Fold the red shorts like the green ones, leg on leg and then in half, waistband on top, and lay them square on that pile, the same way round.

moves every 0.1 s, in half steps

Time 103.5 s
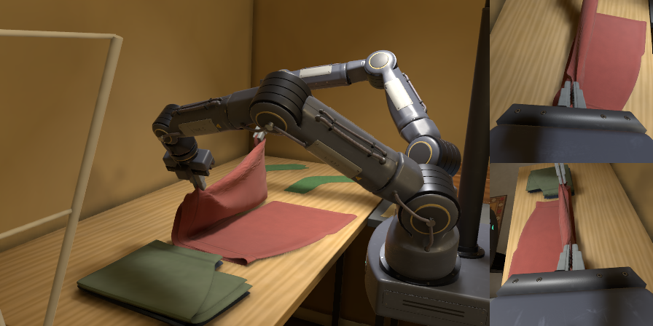C514 R512576631463570439415501553004e605520636 L475594562524579557592500462005e518529476

R512508492 L508504494500502500500
R512510492500498500500 L508504494500504500500
R515512492500496500500 L511506494500504500500
R517514491500494500500 L514508494500504500500
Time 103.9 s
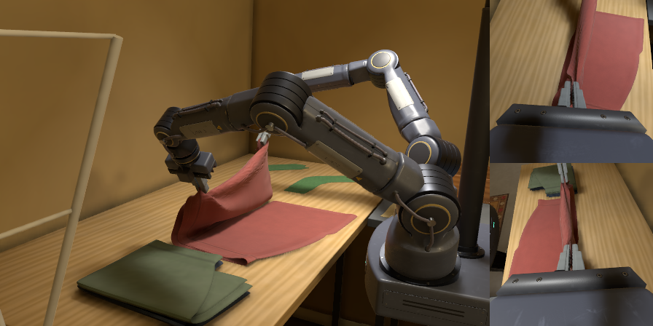C514 R515578629464570438414501551004e606519636 L477596561525579557591500460005e518529475

R519514491500494500500 L514506494499506501500
R522514488500492500500 L514506494499508501500
R523516486500490500500 L515508492500510500500
R526516486500490500500 L518512489500510500500
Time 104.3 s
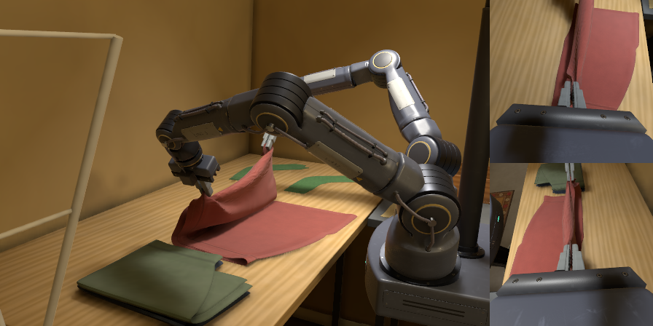C514 R519582627468569436411501545004e608519636 L480598559528579555589500454005e518529475

R528518485500488500500 L521512489500512500500
R533518481500488500500 L521510489500512500500
R536520478500486500500 L524512489500514500500
R540520477500484500500 L525514487499516501500
